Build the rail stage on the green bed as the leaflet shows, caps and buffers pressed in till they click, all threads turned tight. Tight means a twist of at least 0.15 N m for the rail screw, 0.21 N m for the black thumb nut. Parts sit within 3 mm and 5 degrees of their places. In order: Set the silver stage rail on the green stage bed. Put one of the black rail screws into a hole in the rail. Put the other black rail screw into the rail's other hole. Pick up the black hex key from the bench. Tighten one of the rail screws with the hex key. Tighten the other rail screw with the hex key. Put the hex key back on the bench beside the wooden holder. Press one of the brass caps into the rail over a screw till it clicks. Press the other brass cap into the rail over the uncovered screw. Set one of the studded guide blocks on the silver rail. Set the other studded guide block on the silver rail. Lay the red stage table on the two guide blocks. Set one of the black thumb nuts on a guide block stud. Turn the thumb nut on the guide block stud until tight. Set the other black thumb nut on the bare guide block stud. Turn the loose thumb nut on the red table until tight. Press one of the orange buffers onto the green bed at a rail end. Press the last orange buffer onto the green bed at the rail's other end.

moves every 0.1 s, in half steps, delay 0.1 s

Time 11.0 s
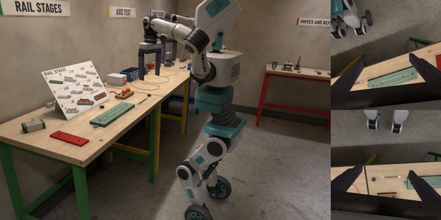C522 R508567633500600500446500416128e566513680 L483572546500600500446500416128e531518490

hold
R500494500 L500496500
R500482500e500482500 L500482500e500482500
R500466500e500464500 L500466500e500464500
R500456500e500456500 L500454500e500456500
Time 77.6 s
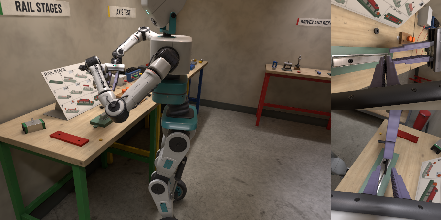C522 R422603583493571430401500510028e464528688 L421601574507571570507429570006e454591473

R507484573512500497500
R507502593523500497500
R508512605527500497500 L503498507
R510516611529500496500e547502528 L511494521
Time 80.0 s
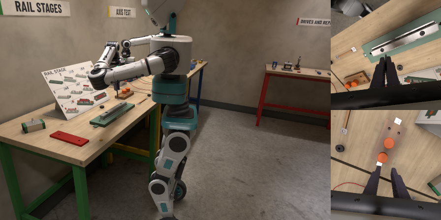C522 R430615684500600500401500510028e501537708 L431606591502598519444517419006e428566506

L507504510483424490500e490460537
L508504509483422492500e492460538
L507504510483424496500e495462539
L506504508484428498500e498470542
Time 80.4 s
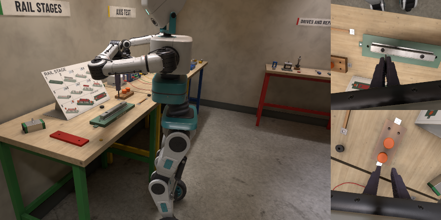C522 R430615684500600500401500510028e501536708 L432607593501600507499507400006e426557514

L508508514489446500500e500472535
L512518523496476502500e501480528
L511522521500494500500
L507522510
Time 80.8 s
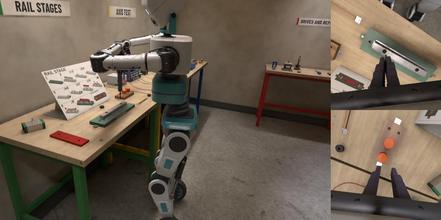C522 R430615684500600500401500510028e501536708 L434610597499600500530500405006e426551522

L501516502
hold
L500502500
hold
hold
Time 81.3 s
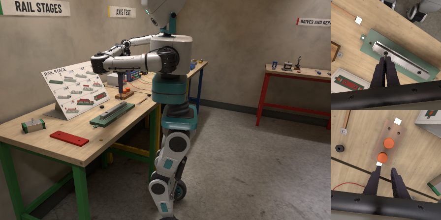C522 R430615684500600500401500510028e501536708 L435612598500600500531500405006e426553523

L500514500
L498528501
L498528501500498500500
L500522500
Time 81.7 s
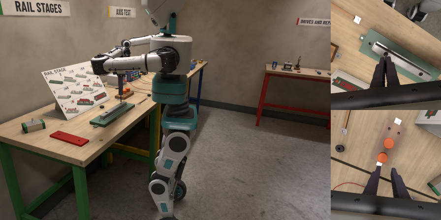C522 R430615684500600500401500510028e501536708 L434616598500600500531500405006e426554523

L500520500
L500518500
L500510500
hold
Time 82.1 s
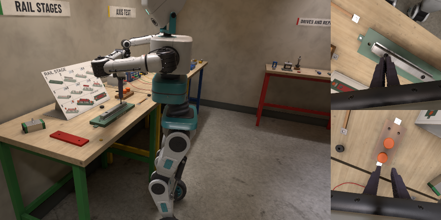C522 R430615684500600500401500510028e501536708 L434620598500600500531500405006e427557523

hold
L500502500500546500500
L500502500500592500500
L500504500500606500500e497486499
L500504500500608500500
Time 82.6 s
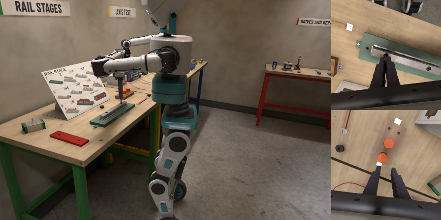C522 R430615684500600500401500510028e501536708 L434620598500600500498500400006e426556523

L500502500500608500500
L500502500500608500500
L500502500500610500500
L500502500500610500500e499488503
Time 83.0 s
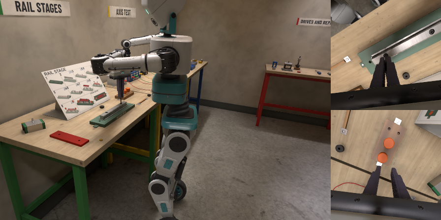C522 R430615684500600500401500510028e501537708 L434620598500600500426500433006e426554523

L500502500500608500500
L500502500500608500500
L500502500500608500500
L500502500500608500500e499488503
